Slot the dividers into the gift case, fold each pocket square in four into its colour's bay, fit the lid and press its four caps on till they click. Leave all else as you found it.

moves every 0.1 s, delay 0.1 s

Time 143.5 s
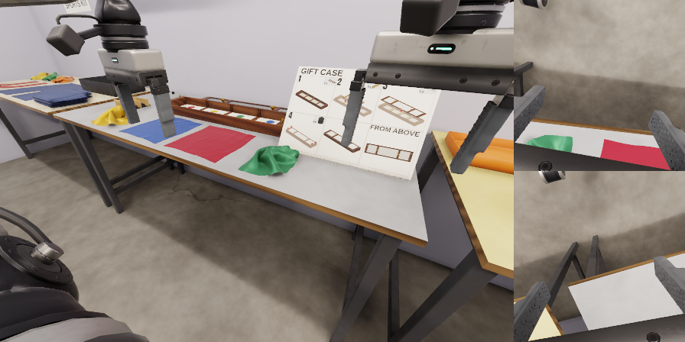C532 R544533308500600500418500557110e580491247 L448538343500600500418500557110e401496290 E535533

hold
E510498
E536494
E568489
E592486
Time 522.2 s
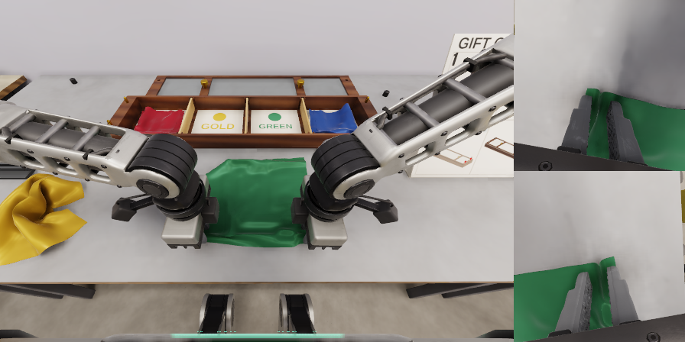C552 R526604287500600500499500400018e585510299 L472604287500600500501500600018e401538293 E500552

hold
hold
hold
R501503500500500500497 L500502500500500500496
R501503500500500500497
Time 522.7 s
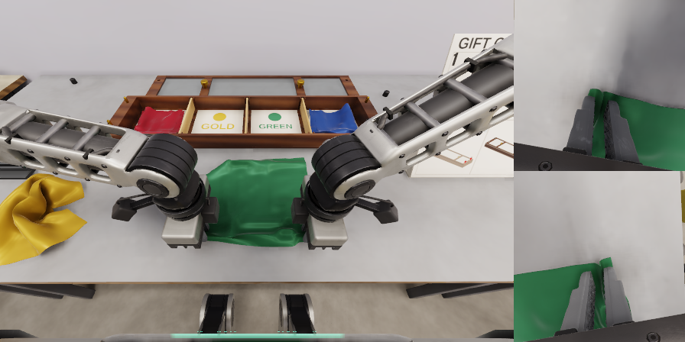C552 R526604287500600500499500400008e585510299 L472604287500600500501500600006e401538293 E500552

R501503500500500500497
hold
L500502501500500500495
hold
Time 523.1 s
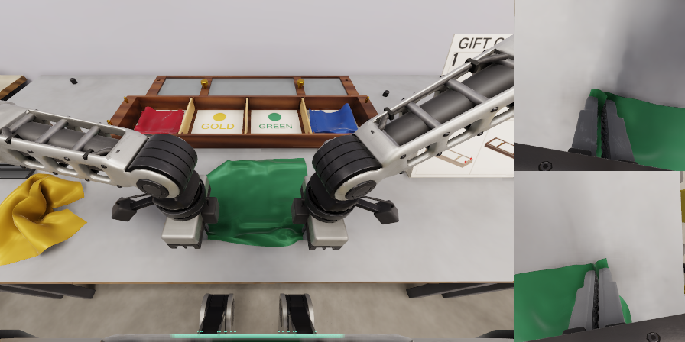C552 R526604287500600500499500400002e585510299 L472604287500600500501500600002e401538293 E500552

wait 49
R500501501 L499501500
L499500500
R500500500 L500499501
R501499500
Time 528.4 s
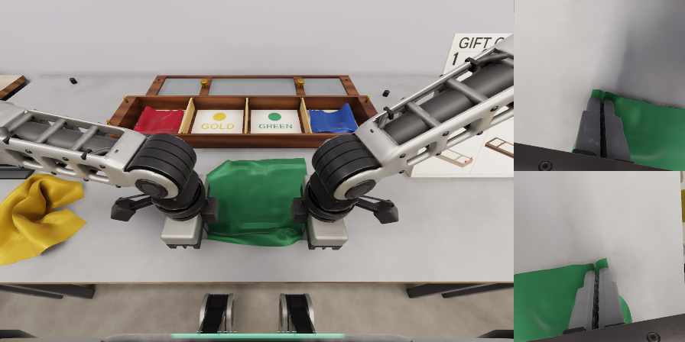C552 R526604287500600500499500400002e585510299 L472603287500600500501500600002e401538293 E500552

L500499500
hold
L500500500
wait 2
R500489502 L500489502
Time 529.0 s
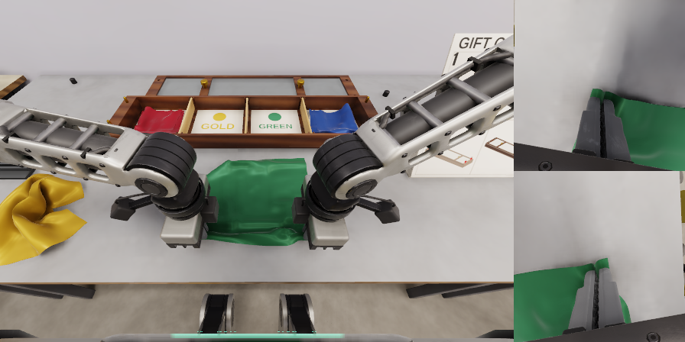C552 R526603287500600500499500400002e586509298 L472603287500600500501500600002e401538293 E500552

R501478505 L499478503
R501473506500499500500e508480488 L499473504500499500500
R501472506 L500473505
R501471507 L500471506
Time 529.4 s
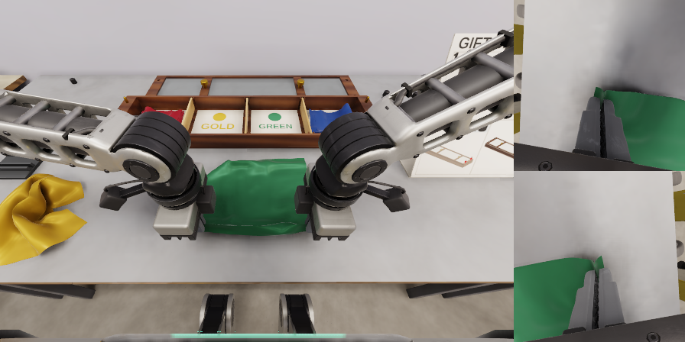C552 R526594289500600500500500400002e589502294 L472594289500600500500500600002e400532293 E500552

R501470507 L500470507
R500469508 L501469507e499479499
R500468508 L501467508
R500467508 L501467508
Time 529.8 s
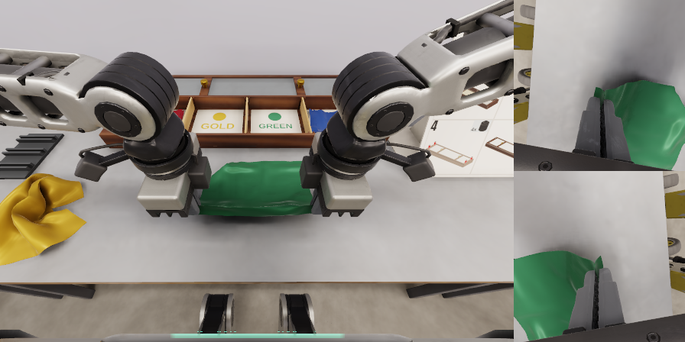C552 R526580292500600500500500400002e594496288 L472580292500600500500500600002e400523292 E500552

R500467508e505487489 L500467508
R501468507e503487489 L500468507
R501468506e503489490 L500469506
R500469505e502491491 L500470505
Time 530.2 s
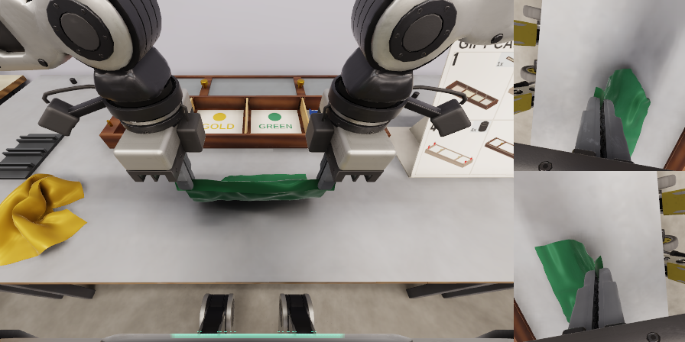C552 R527566296500600500500500400002e596492283 L472566295500600500500500600002e401516291 E500552

R500471503e501492492 L500470503
R500472502e501492492 L501471501
R500472501e500492492 L501471501
R500472500e499492492 L500472501
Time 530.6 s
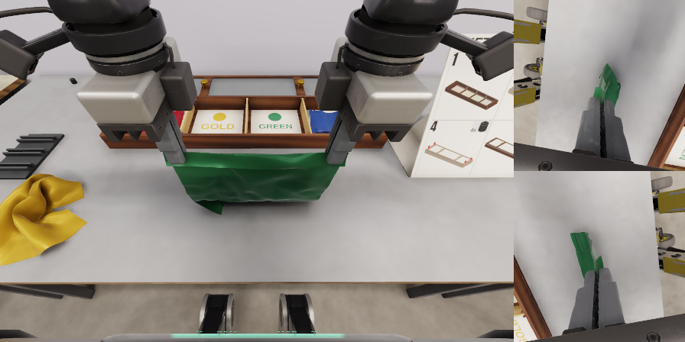C552 R527552297500600500500500400002e596488279 L472552296500600500500500600002e402510290 E500552

R500472500e499492493 L500473500
R500472500e498492494 L500472500
R500474500e498492494 L500474500e502479492
R500485500 L500485500e500483492
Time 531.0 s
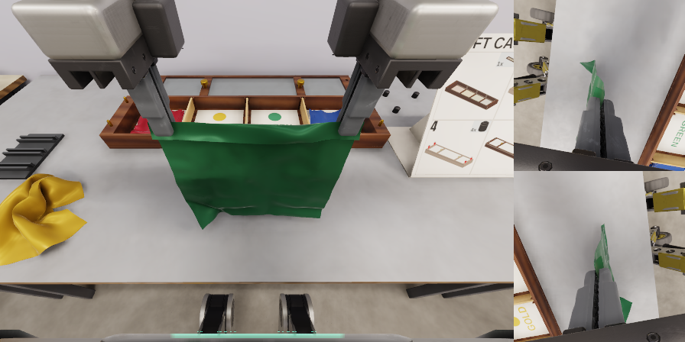C552 R527540297500600500500500400002e596484276 L472540296500600500500500600002e403502288 E500552

R500495500 L500495500
hold
hold
hold
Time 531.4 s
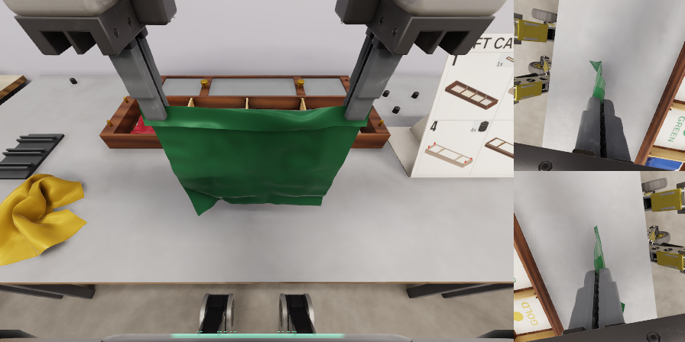C552 R527537297500600500500500400002e596484276 L472537296500600500500500600002e403501287 E500552

R500506497 L500509496
R500512494 L499517491
R500513492 L499520489
R500513492 L500519490
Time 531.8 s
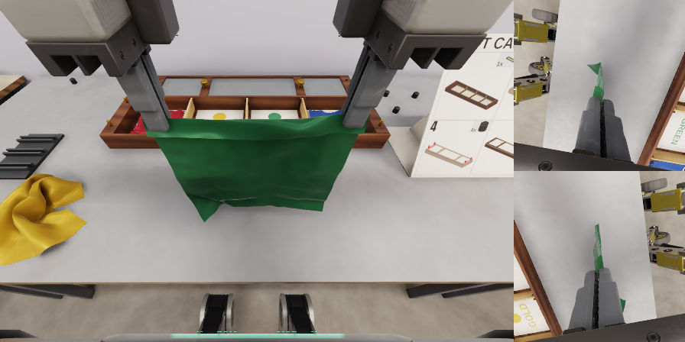C552 R527541295500600500500500400002e596485276 L472542294500600500500500600002e402503288 E500552

R500513493 L500515496
R500513494 L500510503
R500511498 L500508506
R500509502 L500509506
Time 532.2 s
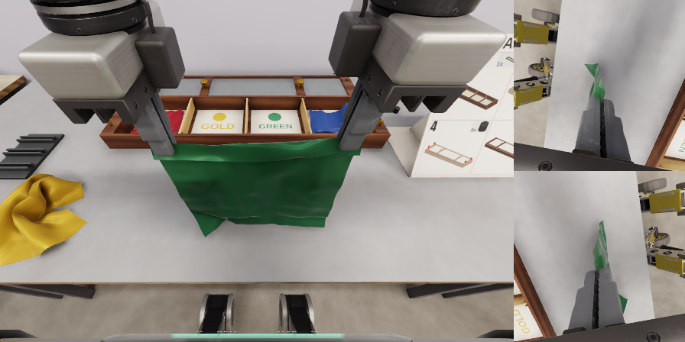C552 R527546292500600500500500400002e597486277 L472548293500600500500500600002e401506288 E500552

R500508505 L500509510
R500508507 L500509515
R500509511e497502504 L500509517
R500509515e496502505 L500509517
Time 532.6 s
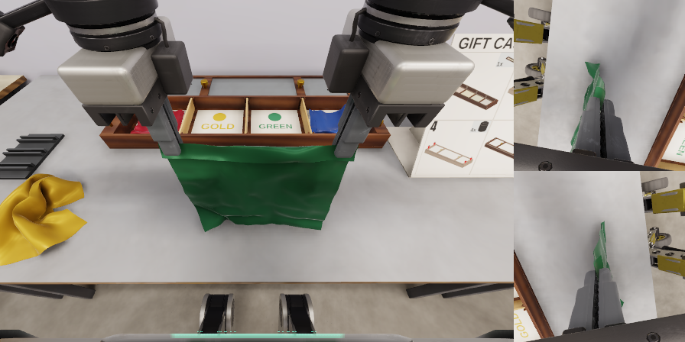C552 R527550295500600500500500400002e596488279 L472552298500600500500500600002e402509290 E500552

R500508517 L500510517
R500509517 L500510517
R500510517 L500512517
R500510517 L500513517e502505503
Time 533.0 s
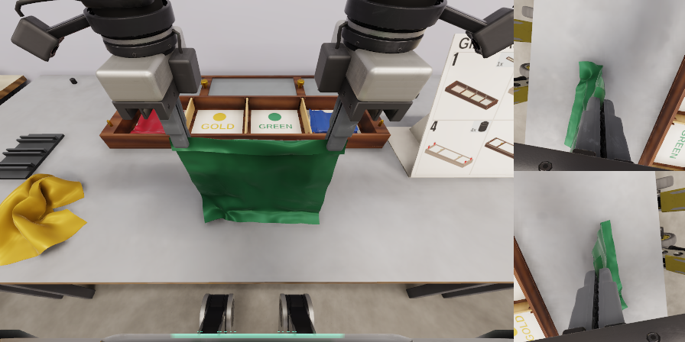C552 R526554302500600500500500400002e595490282 L472556306500600500500500600002e402512291 E500552

R500512517 L500514517e503504503
R500513517 L500515516
R500514517 L500516517
R500515516 L499516517
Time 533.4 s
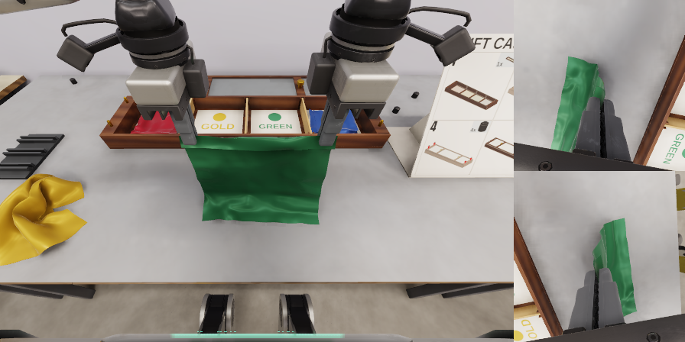C552 R526559310500600500500500400002e593493286 L472563313500600500500500600002e403515293 E500552

R500516517 L500515517
R500516517 L500515517
R500516517e493505507 L500516517
R500515517 L500516516
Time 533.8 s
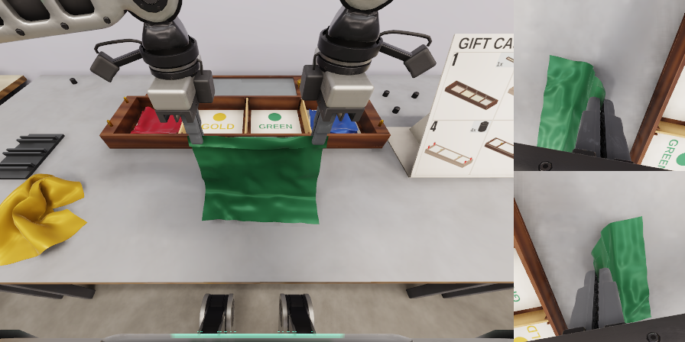C552 R526566317500600500500500400002e591497290 L472570321500600500500500600002e405519295 E500552

R500515516 L500515517
R500516516 L500515517
R500516517 L500516517
R500515517 L500516517
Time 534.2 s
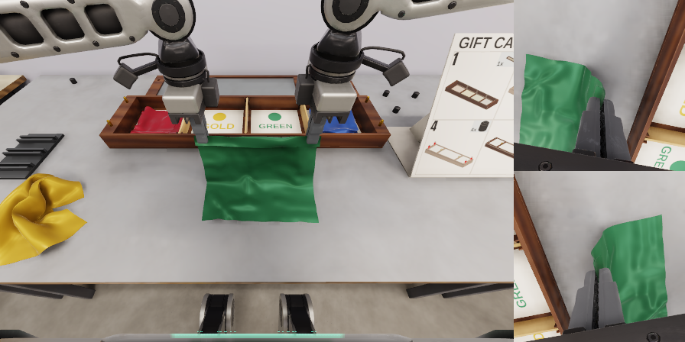C552 R526573324500600500500500400002e588501294 L472577328500600500500500600002e407523297 E500552

R500515517 L500516517
R500516517 L500514515
R500516517 L500509509
R500515516
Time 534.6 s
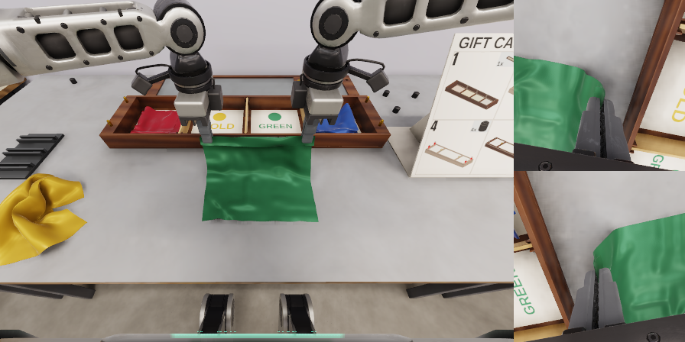C552 R526580332500600500500500400002e586506297 L472583335500600500500500600002e410526299 E500552

R500509509
hold
hold
hold
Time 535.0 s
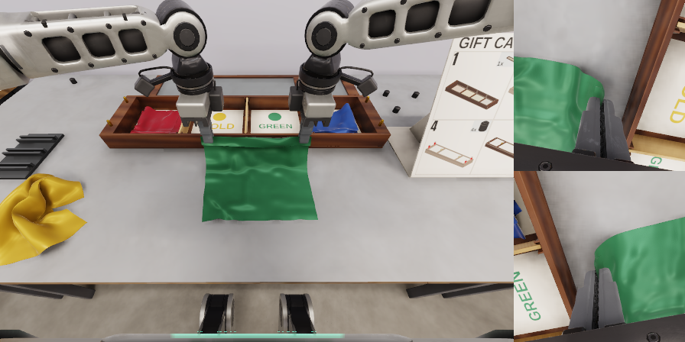C552 R526584335500600500500500400002e585507298 L472583335500600500500500600002e410526299 E500552

R503503485e506494495 L503503484e496497498
R506506469 L505507467499499500500e493498496
R504507465 L504508463
R501509468 L502509468
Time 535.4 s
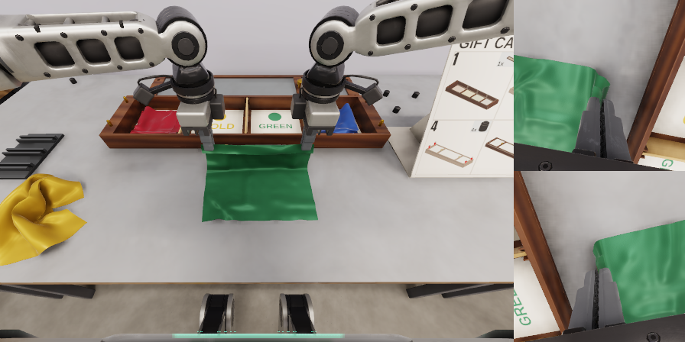C552 R528585327500600500500500400002e589505296 L473585326500600500499500600002e407526297 E500552

R500512471 L500513471
R500515472 L500516471
R500519474 L500518474
R500520477e498503502 L500519477
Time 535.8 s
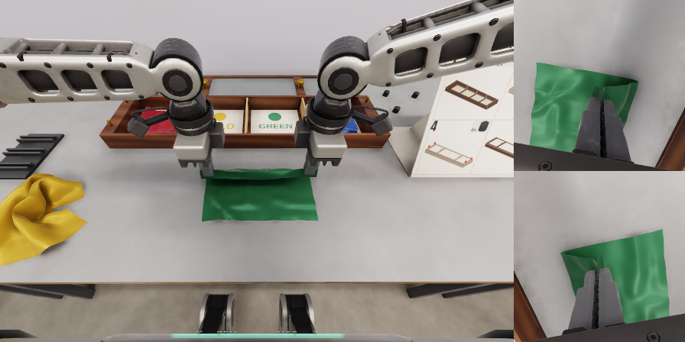C552 R528591314500600500500500400002e591507295 L474591313500600500499500600002e404529295 E500552

R500519481499499500500 L500519481
R500516485 L500517485
R500513490 L500513491
R500509496 L500509496
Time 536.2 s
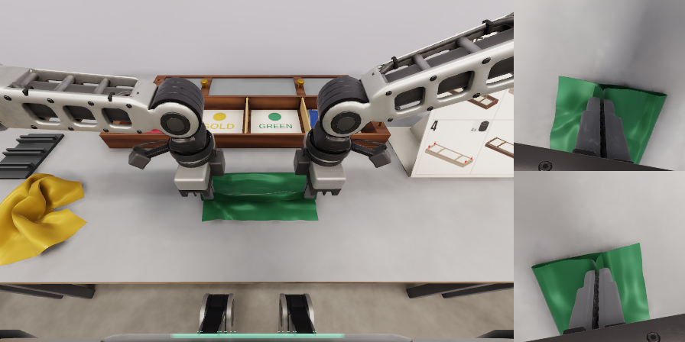C552 R528599306500600500501500400002e590509296 L474599305500600499499501600002e403533295 E500552

R500508501 L500508501
R500508504 L500508504
R500507503 L500507504
R500505501500500500507 L500505501501500500510
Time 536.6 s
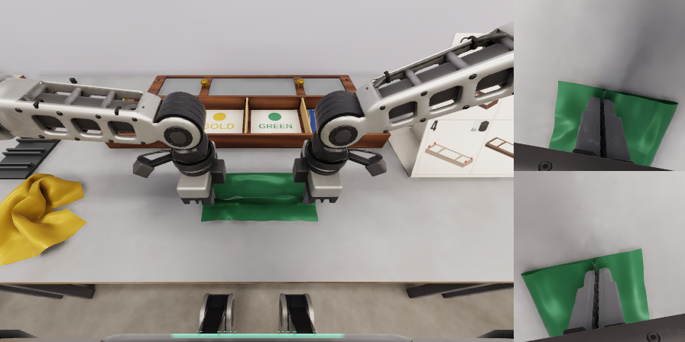C552 R528602307500600499501499400002e589511297 L474603306500600499499501600002e404535295 E500552

R500503498 L500502498501500500507e499497500
R500501496500500500513 L500500496500500500508
R500500496 L500501496
R500500497500500500505 L500501496500501500512
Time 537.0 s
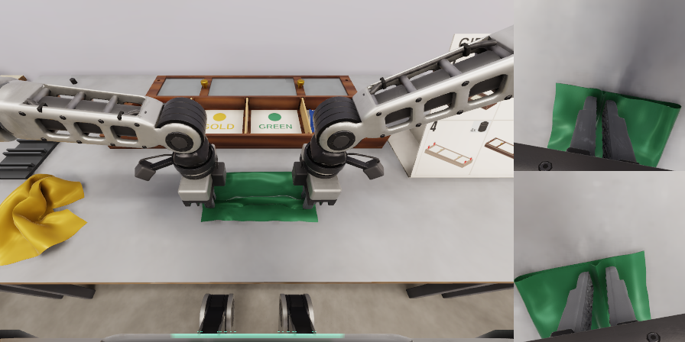C552 R528604306500600499501499400015e589511297 L474604305500600500499500600015e404534295 E500552

R500500497 L500500496
R500500497500500500506 L499501497500500500506
R500500497 L500501497
R500500497500500500506 L500500497499500500506
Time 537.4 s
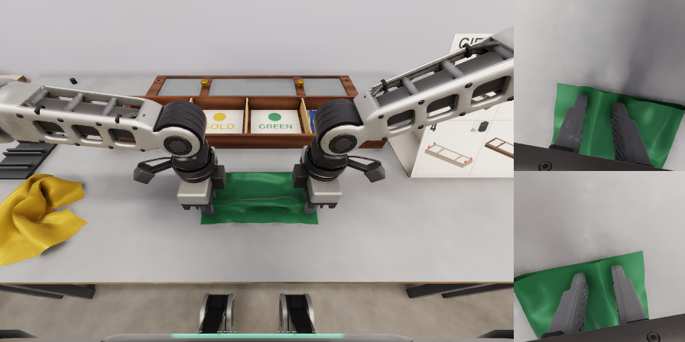C552 R528604304500600500501500400026e589511297 L474604304500600500499500600026e403534295 E500552

R500501497 L500501496
R500501497500500500506 L500501497500500500506
R500500496 L500500497
R500500497 L500500497
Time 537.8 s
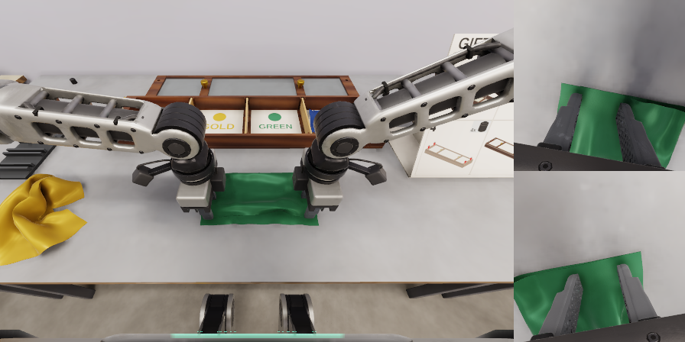C552 R528604303500600500501500400038e589511297 L474604302500600500500500600038e403534295 E500552

hold
R500498499 L500499499
R500488500 L500489500
R500477500 L500477500
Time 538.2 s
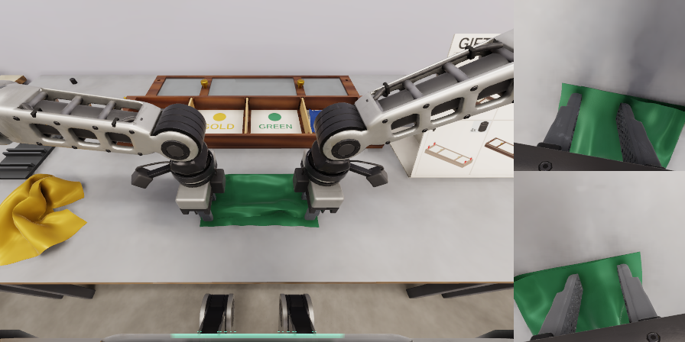C552 R528603302500600499501499400038e590510296 L474603301500600499500501600038e403533295 E500552

R500473500e504483491 L500471500
R500474500 L500473500
R500484500 L500484500
hold
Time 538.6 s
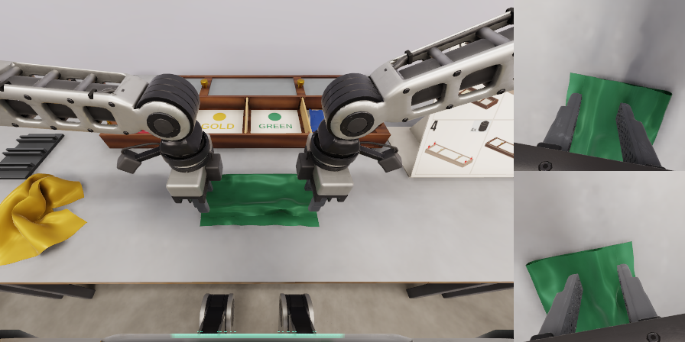C552 R528591302500600500501500400038e592504293 L474591301500600500500500600038e402528294 E500552

R500500500
hold
R500500501500499500503 L500500499500498500503
R499500508500493500500 L501500495500492500500
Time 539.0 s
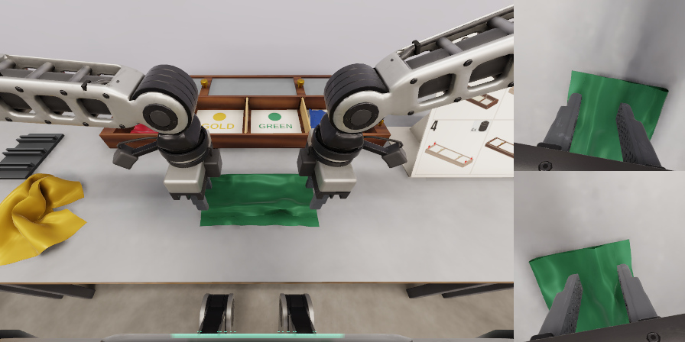C552 R528591302500600500502500400041e592504293 L474591301500600500498500600041e402528294 E500552

R497500514500487501500 L503500491500487499500
R495500516500485501500 L505501489500485499500
R494500515500484501500 L506501489500484499500
R493500515500484501500 L507500490500484499500e504499503
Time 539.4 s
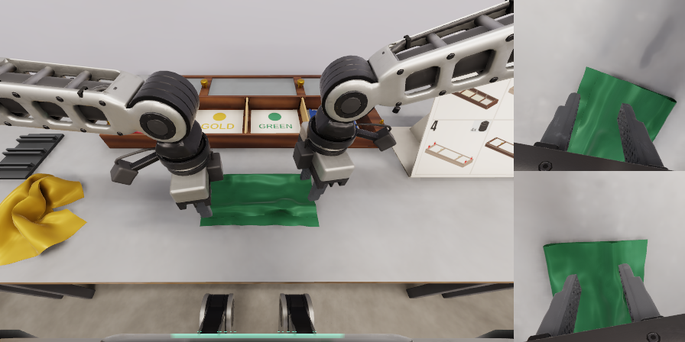C552 R526591309499600499523500403041e591506295 L476591297501600500477500597041e403529295 E500552

R493501515500484501500 L508500490501484499500e505497504
R492501514500485501500 L509500491501484499500
R491500512500485501500 L510500492500485499500
R490500511500484501500 L510501493500485499500
